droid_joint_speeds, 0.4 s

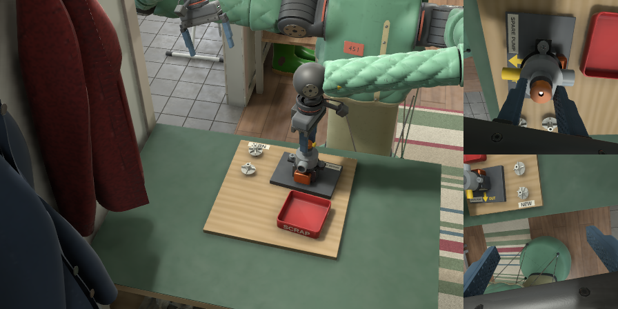R joints 153 90 -112 130 -60 96 -133, 464 -436 1112, 26 32 -91, 7 -95 -31, 110. L joints 117 18 -102 105 114 -81 155, 649 -123 969, 0 0 -100, 96 -29 0, 35. Torso joints 465. Base. Camera 1817 29 2052, -69 -22 -69, -26 97 -5

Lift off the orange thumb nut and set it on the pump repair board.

[0.00, 0.00, 0.00, 0.00, 0.00, 0.00, 0.00, 0.00, -0.18, 0.04, 0.22, 0.01, -0.15, -0.18, -1.65, 0.68, 0.000, 0.000, 0.000, 0.000]
